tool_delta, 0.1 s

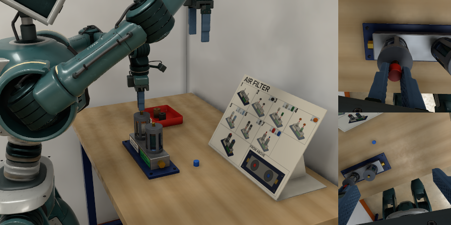R 79 197 1115, 0 100 0, 22 0 -98, 110. L -108 495 1350, 0 100 1, 19 1 -98, 19. Base. Camera 674, -1 36 93, 100 1 0

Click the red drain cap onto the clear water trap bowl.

R500500500 L500501501500500500481 B500500500
